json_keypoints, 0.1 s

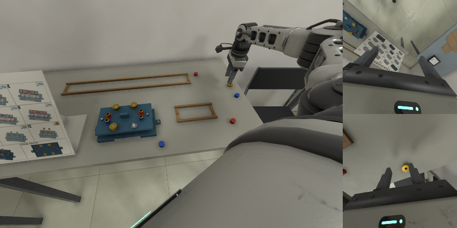R 397 -614 888, 0 1 -100, 78 -63 -1, 46. L 411 368 1353, 0 0 -100, 0 100 0, 110. Base. Head -36 52. Camera 101 -44 1330, 50 -36 -79, -59 -81 0
{"right": {"points": [397.4, -615.5, 1007.8, 371.7, -593.7, 888.0, 422.9, -635.3, 887.6]}, "left": {"points": [410.7, 367.9, 1472.8, 410.8, 432.9, 1352.8, 410.8, 302.9, 1352.8]}, "base": [0.0, 0.0, 0.000], "head": [-0.630, 0.909]}

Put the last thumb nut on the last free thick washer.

{"right": {"points": [391.6, -639.8, 998.7, 362.7, -623.5, 878.7, 419.9, -656.4, 878.7]}, "left": {"points": [410.8, 367.9, 1472.7, 410.9, 432.9, 1352.7, 410.9, 302.9, 1352.7]}, "base": [-0.2, 0.0, 0.000]}
